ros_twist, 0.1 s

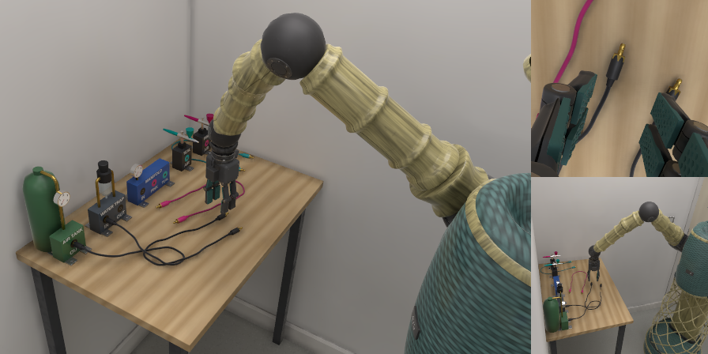R 654 -507 935, 0 0 -100, -82 57 0, 50. Base. Camera 478 685 1856, 4 -82 -57, -99 -11 9

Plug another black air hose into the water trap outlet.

twist: {linear: {x: 0.004, y: -0.001, z: -0.012}, angular: {x: 0.00, y: 0.00, z: 0.00}}
gripper: {position: 0.050}
cmd_vel: {linear: {x: 0.000, y: 0.000}, angular: {z: 0.00}}
